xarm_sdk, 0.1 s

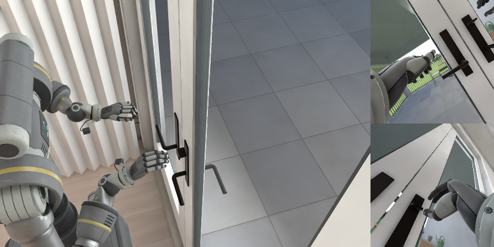R 444 -43 1073, 99 -1 -13, 13 -10 99, 24, tips 12 20 104, 18 55 105, 2 57 105, -11 59 102, -23 55 92. L 377 216 975, 66 -25 -71, -73 2 -68, 0, tips 54 -80 67, 20 -68 88, 4 -70 93, -11 -66 89, -27 -57 77. Camera 326 -725 2103, 17 60 -78, 96 -28 -1
right.set_servo_cartesian([444.1, -42.7, 1073.1, 97.7, -5.9, 88.9])
right.set_gripper_position(252)
right.move_thumb(12.0, 19.8, 104.1)
right.move_index(18.3, 55.3, 104.9)
right.move_middle(2.4, 57.1, 105.3)
right.move_ring(-11.1, 58.9, 102.5)
right.move_little(-23.0, 54.8, 91.9)
left.set_servo_cartesian([377.2, 216.4, 975.1, -136.0, -9.4, -100.8])
left.set_gripper_position(0)
left.move_thumb(53.9, -80.3, 67.0)
left.move_index(19.6, -67.8, 88.2)
left.move_middle(4.2, -70.4, 93.4)
left.move_ring(-11.1, -65.8, 88.9)
left.move_little(-26.6, -57.4, 76.6)

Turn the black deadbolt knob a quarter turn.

right.set_servo_cartesian([415.0, -69.6, 1073.3, 105.5, -5.9, 88.1])
right.set_gripper_position(456)
right.move_thumb(12.0, 9.8, 104.1)
right.move_index(17.3, 68.3, 104.9)
right.move_middle(3.4, 68.1, 105.3)
right.move_ring(-10.1, 69.9, 102.5)
right.move_little(-23.0, 65.8, 91.8)
left.set_servo_cartesian([377.1, 216.5, 975.1, -136.0, -9.4, -100.8])
left.move_thumb(53.4, -80.9, 66.8)
left.move_index(19.8, -67.5, 88.4)
left.move_middle(4.2, -71.1, 93.6)
left.move_ring(-10.8, -66.4, 88.5)
left.move_little(-26.9, -57.1, 76.9)
